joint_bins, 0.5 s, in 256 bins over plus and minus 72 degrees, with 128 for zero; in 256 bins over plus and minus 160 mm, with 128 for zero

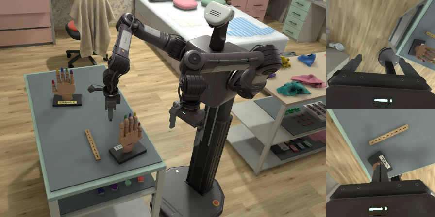R joints 122 30 -125 90 -72 26 2, 539 -188 1084, 1 0 -100, -59 -81 0, 1. L joints 147 24 -140 81 -84 52 126, 527 245 1266, 0 0 -100, 0 -100 0, 110. Torso joints 800. Base. Camera 1215 741 1978, -60 -54 -59, -71 69 10

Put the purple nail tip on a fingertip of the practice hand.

133 122 127 139 134 130 95 1 128 128 128 128 128 128 128 255 128 128 128 128
